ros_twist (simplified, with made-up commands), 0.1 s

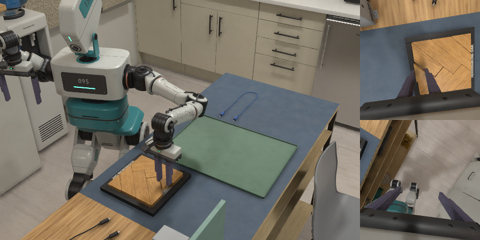R 317 -196 254, 0 0 -100, 0 -100 0, 128. L 490 431 67, 0 -1 -100, -39 -92 1, 32. Base. Camera 1632 728 1120, -82 -17 -55, -19 98 -1

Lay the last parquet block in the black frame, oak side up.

right_twist: {linear: {x: 0.000, y: 0.000, z: 0.000}, angular: {x: 0.00, y: 0.00, z: 0.00}}
right_gripper: {position: 0.128}
left_twist: {linear: {x: -0.010, y: -0.002, z: -0.030}, angular: {x: 0.00, y: 0.00, z: 0.00}}
left_gripper: {position: 0.000}
cmd_vel: {linear: {x: 0.000, y: 0.000}, angular: {z: 0.00}}
